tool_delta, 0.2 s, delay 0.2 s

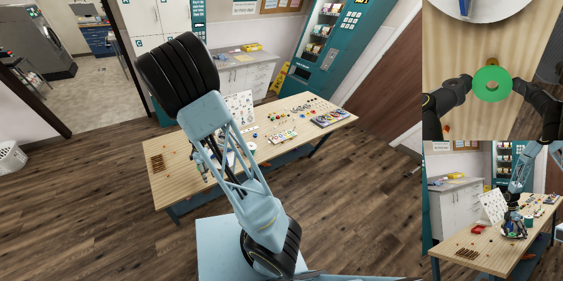R -64 783 494, 1 100 -2, 57 -3 -82, 52, tips 0 -39 176, 30 95 176, 0 36 178, -30 99 175. Base. Camera 876, 0 74 68, 100 0 0

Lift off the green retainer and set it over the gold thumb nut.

R501499553500500500485t500512498i500500500m500482495r500500500 B500500500
